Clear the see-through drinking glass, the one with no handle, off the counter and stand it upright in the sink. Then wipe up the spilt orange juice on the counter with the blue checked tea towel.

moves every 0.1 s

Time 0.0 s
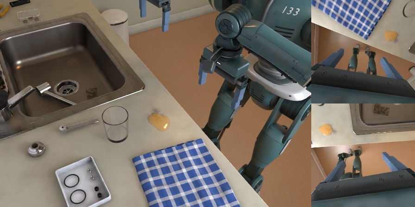C545 R501634479501600500440501580110e519568551 L542641395500600499440500580110e601604352

hold
R499500500
R497500502499501500500
R493499504498503501500
R489498507497506501500
R485498509495508501500
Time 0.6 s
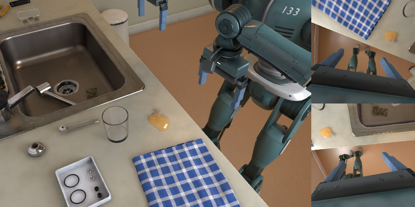C545 R498634480500600497443502582110e520570554 L542641395500600499440500580110e601604352

R481499512494510501500e504514519
R478500515493511501500e505517521
R475502517492512500500e505522523
R474506518491513500500e503528523
R474510518490514499500e502534523
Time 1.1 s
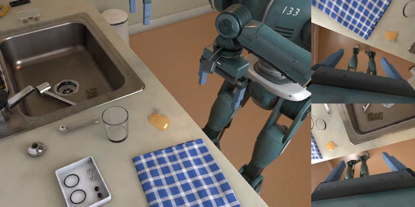C545 R487634488497599484461514591110e522581565 L542641395500600499440500580110e601604352

R474514516490514498500
R475519512490513497500
R477525507490512496500e494548512
R480529500490510495500e491550506
R482533491491508494500e486551498
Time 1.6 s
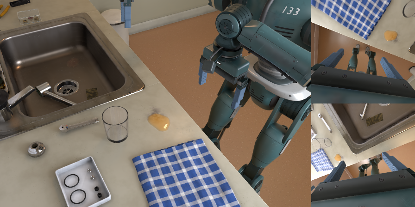C545 R474645494497594466484533593110e520604572 L542641395500600499440500580110e601604352

R485535481492506494500e483551491
R489536470494503495500e480548482
R492534460495501496500e478541474
R496529451497498497500e474535464
R501526444499495498500e474529459
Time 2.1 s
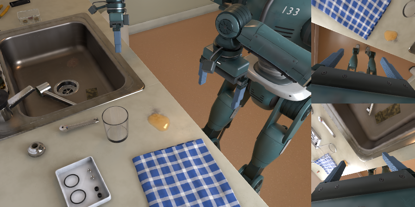C545 R469663477504590456491544589110e509628561 L542641395500600499440500580110e601604352

R504520439500493500500e474521454
R507515436502492503500e475514449
R510510437503492506500e477505448
R511504439504491508500e480497447
R511500442505490510500e482489445
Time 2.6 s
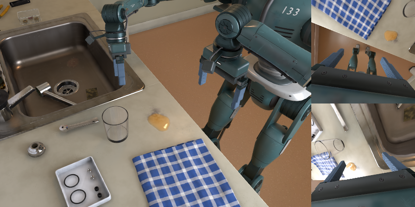C545 R472670444505592461476539589110e495634534 L542641395500600499440501580110e601604352

R511496447506491512500e486483448
R510493452506492514500e490481451
R508490457506492515500e494479454
R506488463505493515500e497477459
R504487467505494515500e500477464
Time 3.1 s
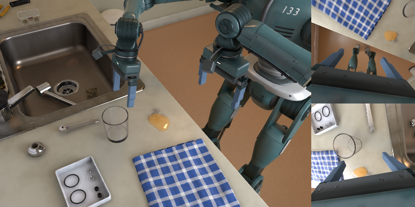C545 R476666419487595471455520587110e490623509 L542641395500600499440500580110e601604352

R503487473504495515500e502478468
R502487477504495514500e502477474
R500489482503497511500e503482481
R499490486502498509500e503486484 Le501501500
R500491490501498507500e503487488
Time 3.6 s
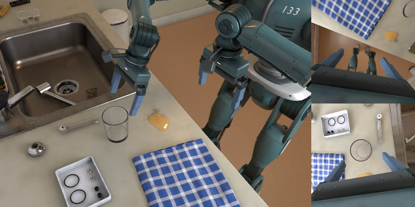C545 R477660408468592476446503584110e491613496 L542641395500600499440500580110e601603352

R500495495501499505500
hold
hold
R500501500
hold
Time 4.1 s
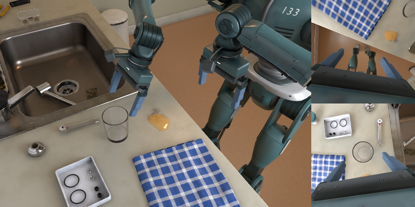C545 R477659406464591477445500584110e492611494 L542641395500600499440500580110e601603352

hold
R499503499
R498507498
R496510498
R496511497
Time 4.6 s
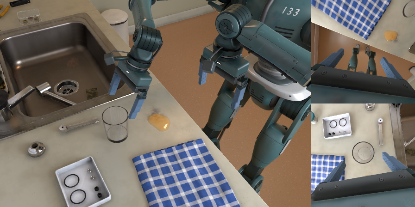C545 R476662406465591477445500584110e492612494 L542641395500600499440500580110e601603352

R497508498
hold
hold
R499504499
R497510498
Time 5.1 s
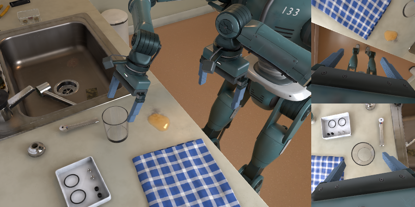C545 R475664405465591477445500584110e492614493 L542641395500600499440500580110e601603352

R494520496
R491527494
R489531494
R489530494
R492523495
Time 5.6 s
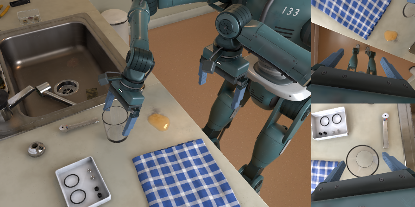C545 R470677402465591477445500584110e493620490 L542641395500600499440500580110e601603352

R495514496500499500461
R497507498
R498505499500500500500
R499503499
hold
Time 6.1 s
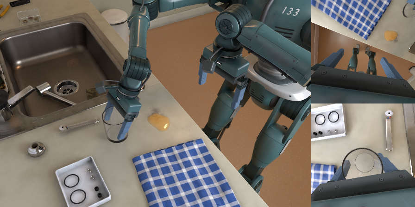C545 R469682401465591477445500583079e494622488 L542641395500600499440500580110e601603352

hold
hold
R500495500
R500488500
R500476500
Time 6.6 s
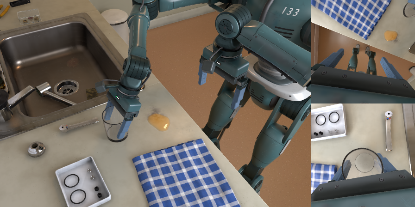C545 R468680401465591477445500583079e493622488 L542641395500600499440500580110e601603352

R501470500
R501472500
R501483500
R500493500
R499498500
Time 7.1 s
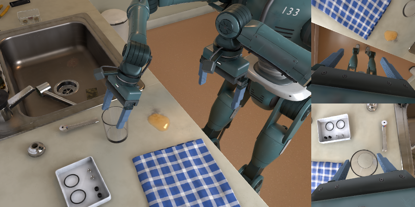C545 R469670401465591477445500583080e493617489 L542641395500600499440500580110e601603352

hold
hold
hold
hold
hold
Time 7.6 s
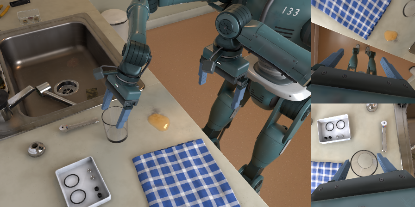C545 R469670401465591477445500583080e493616489 L542641395500600499440500580110e601603352

hold
R500500500500500500530
hold
hold
hold
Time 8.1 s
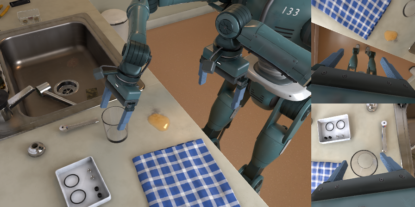C545 R469670401465591477445500583102e493616489 L542641395500600499440500580110e601603352

hold
hold
R500501500
R501505501
R502512501
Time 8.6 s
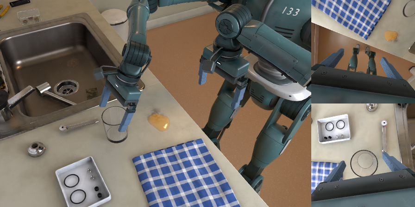C545 R469670401465591477445500583109e493617489 L542641395500600499440500580110e601603352

R502521502
R501526501
R499523500
R497515498500500500461
R497509498
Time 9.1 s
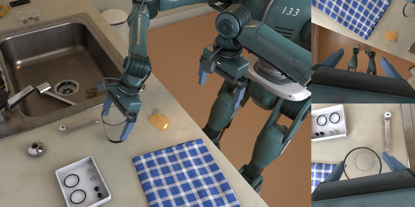C545 R469681401465591477445500583106e493622489 L542641395500600499440500580110e601603352

R499506498
R499503499
hold
hold
hold
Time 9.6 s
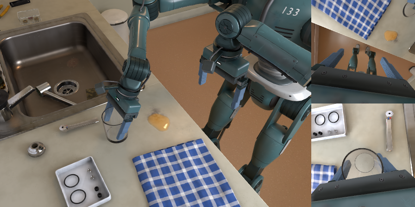C545 R468682401465591477445500583079e494622488 L542641395500600499440500580110e601603352

R500494500
R500488500
R500477500
R501469500
R501471500
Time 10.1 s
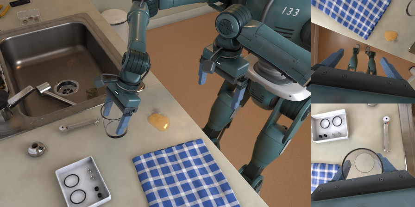C545 R468675401465591477445500583079e493619489 L542641395500600499440500580110e601603352

R501481500
R500492500
hold
hold
hold
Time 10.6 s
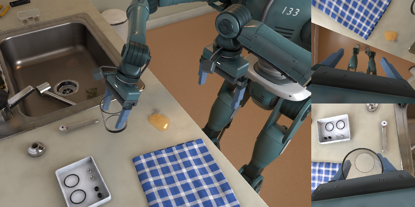C545 R468670401465591477445500583079e493617489 L542641395500600499440500580110e601603352

R499499504500502500500
R496498510500505500500
R492498519500509500500
R488498527500513500500
R486499532500516500500
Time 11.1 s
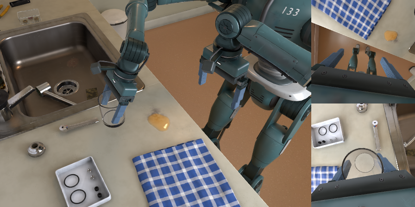C545 R465670408462591481455500589079e492616493 L542641395500600499440500580110e601603352

R485499536500518500500
R486499537500518500500
R485499537500518500500
R485499537500519500500
R485498538500519500500
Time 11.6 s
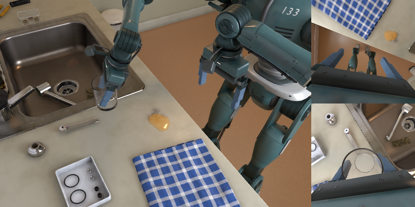C545 R458669427458591494487500599079e490616505 L542641395500600499440500580110e601603352

R486498537500518500500
R486498537500518500500
R486499537500519500500
R486499537500519500500
R486499537500518500500
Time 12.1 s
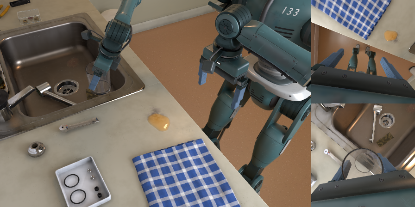C545 R450669447459591509521500598079e490615516 L542641395500600499440500580110e601603352

R487498537500518500500
R487498538500519500500
R487499537500518500500
R487499536500518500500
R486500537501518500500
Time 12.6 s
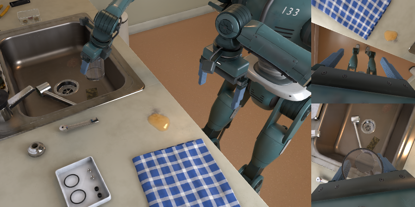C545 R444669467464591521552500586079e491616525 L542641395500600499440500580110e601603352

R485502539501518500500
R485506542500518500500
R484512545500518501500
R483517545500516501500
R483524544500512500500
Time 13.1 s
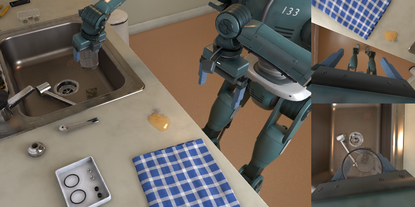C545 R436674489472591532576500565079e493618533 L542641395500600499440500580110e601603352

R483530541500508500500
R485535537500504500500
R485538534500502500500
R486539532
R487540531
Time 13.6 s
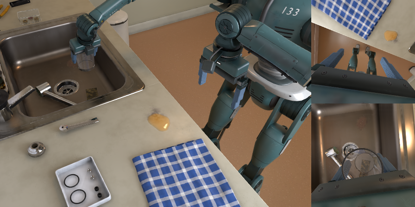C545 R428693509476591534581500558079e495624539 L542641395500600499440500580110e601603352

R488541528
R490542523
R493540515
R496538509
R498529503
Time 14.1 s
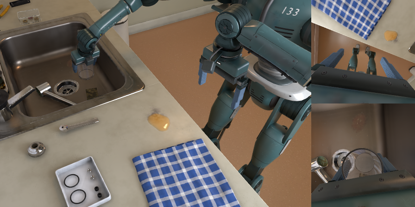C545 R423715520476591534581500558079e495633535 L542641395500600499440500580110e601603352

R500520500
R501513499
R501509500
R500504499
hold
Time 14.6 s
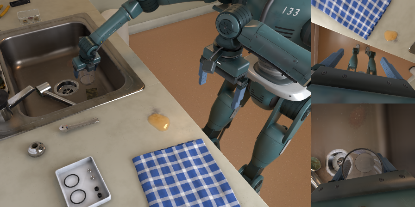C545 R423722520476591535581500558079e495637532 L542641395500600499440500580110e601603352

hold
hold
R500503500500500501523
hold
hold
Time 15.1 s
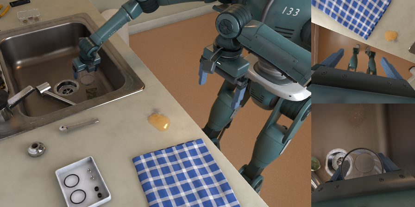C545 R423722520475590535581500558092e495637532 L542641395500600499440500580110e601604352

R500499500499500500500
hold
R500500500
hold
hold
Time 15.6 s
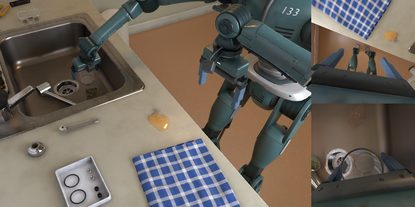C545 R423722520475591534581500558102e495637532 L542641395500600499440500580110e601603352

hold
R501494498 L498503497
R502486496 L494508493500501500493e501501499
R503472493 L489516486500502500500e501502499
R505461491 L484522480500503500489e500507499
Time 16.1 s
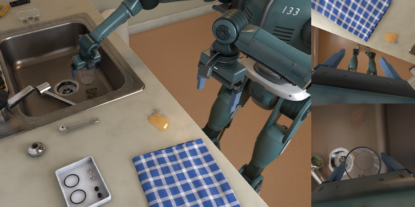C545 R424716518475591534581500558102e495633535 L540644392500600499441501581103e601604352

R507453489e500476515 L480528475501504500500e498515500
R508449487 L477531472501504500493
R508447486 L476533470500504500500
R509447487 L476533470500505501494
R514450489 L477532470500505501500
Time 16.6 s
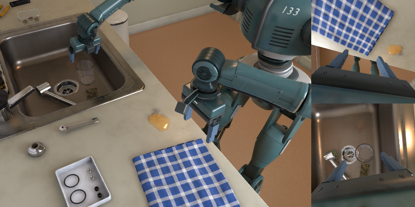C545 R428690512475591534581500559102e496622542 L528660378501600500447500585083e598612353

R522453492 L477532470500504501494
R531464499 L478529473500504501500
R535476505 L481525477
R529487507 L486519483499502500500
R520494505 L491512490499502500500
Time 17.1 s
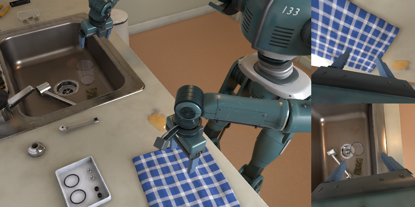C545 R442673511475591534581501559102e501617552 L518674365501600500452500588077e592619356

R510498502 L496505495
L499501499500500501500
hold
L500500500
hold
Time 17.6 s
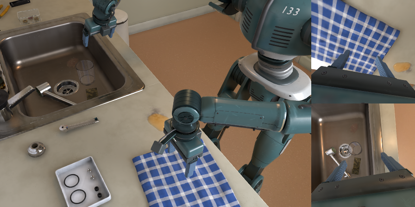C545 R445672511475591534581500558102e502617554 L517676364500600500453500588077e592619357

R500501500
R500501500
R500501500
hold
hold
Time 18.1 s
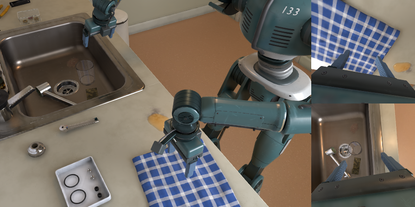C545 R445672511475591534581500558102e502617554 L517676364500600500453500588077e592619357

hold
L499505500
L499511500
L500521500
L500527500
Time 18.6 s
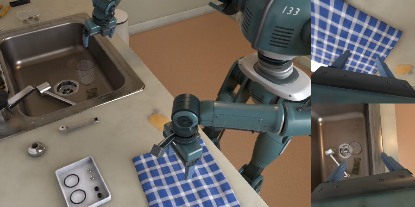C545 R445672511475591534581500559102e502617554 L517680364500600500453500588077e591621357

L500526500
L500521500
L500515500
L500511500500500500460
L500507500500500500460
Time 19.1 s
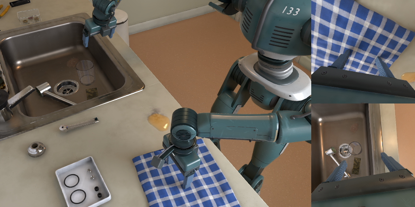C545 R445672511475591534581500559102e502617554 L517690364500600500453500588073e591626358

L500505500500500500460
L500504501500500500490
L500504501501500500490
L500504501501500500490
L501504500500500500490
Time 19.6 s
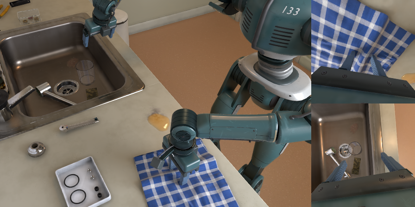C545 R445672512475591534581500558102e502617554 L517691364500600500453500588043e591626358

L500504501500500500490
L500504500501500500490
L501504500501500500490
L501504501501500500490
L500504501501500499490
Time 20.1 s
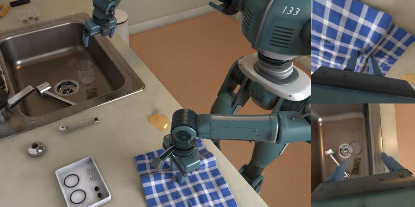C545 R445672511475591534581500558102e502617554 L517691364499600500453500588030e591626358

L500504501501500499490
L500504501500500500490
L500504501500500500490
L501504501501500500493
L501504501501501500494
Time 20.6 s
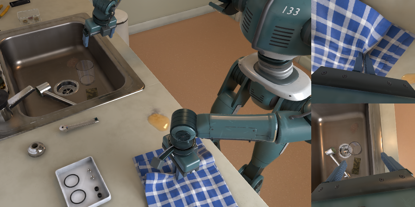C545 R445672512475591534581500558102e502617554 L517691364500600500453500588004e591626358

hold
hold
hold
L500499503
L499494509
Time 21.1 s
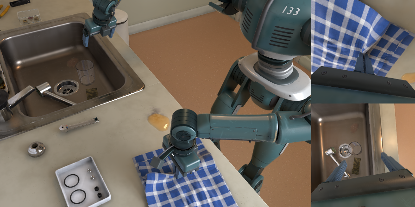C545 R445672511475591534581500558102e502617554 L517691364500600500454500589004e591626358

L497490524
L494488537
L492492548
L491497552
L491501555500500499500
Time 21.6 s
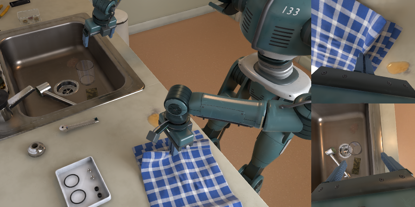C545 R445672511475591534581500558102e502617554 L514687384500600500454500589003e586625362

L491501554
L492505549
L493508541
L495510530
L497509519
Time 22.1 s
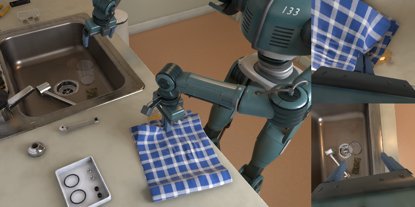C545 R445672511475591534581500559102e502617554 L510689407500600500454500589003e576627372

L499506508
hold
hold
hold
L504503513
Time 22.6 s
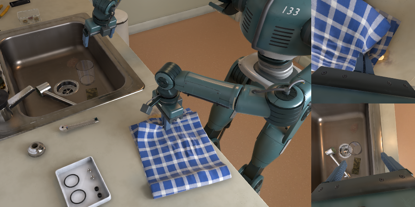C545 R445672511475591534581500558102e502617554 L510690409500600500454500589003e575628374

L506504527
L499504542
L488504550
L476504552
L469504546
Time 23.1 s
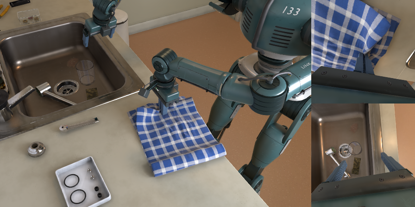C545 R445672511475591534581500558102e502617554 L507690429500600500454500589003e568628386

L466504533
L467504516
L475504495
L485504476
L499504457
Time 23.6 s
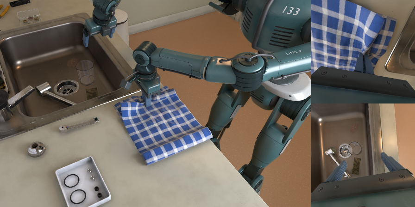C545 R445672512475591534581500559102e502617554 L494690435501600501454500589003e561627404

L512504446
L524504444
L532504450
L536504464
L534504482
